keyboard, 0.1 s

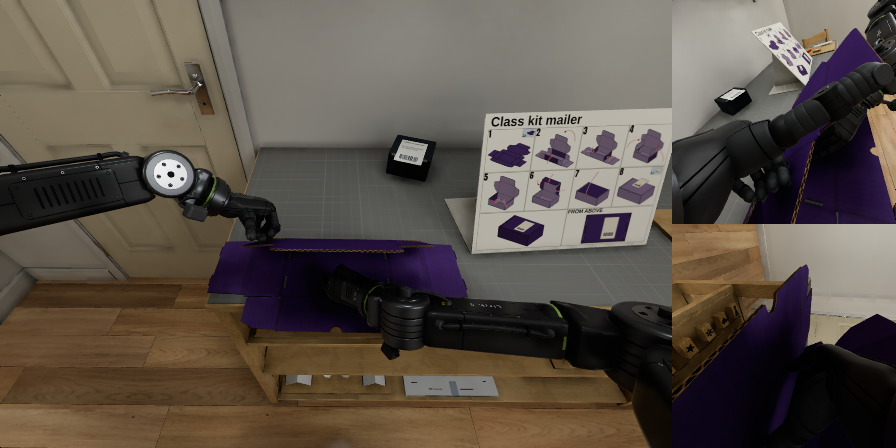R 24 524 336, 12 66 74, -98 -2 17, 62, tips 10 -12 103, 12 89 103, 5 36 62, -8 33 56, -18 32 50. L -121 413 348, 24 93 -28, -80 3 -60, 14, tips 102 -1 27, 16 -26 83, 5 -28 79, -8 -26 76, -16 -27 69. Base. Head 6 46. Camera 533, 0 72 69, 100 0 0

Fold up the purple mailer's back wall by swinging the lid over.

R> x15 index 0 -1 0 L> d5 f8 w4 index -1 -1 -2
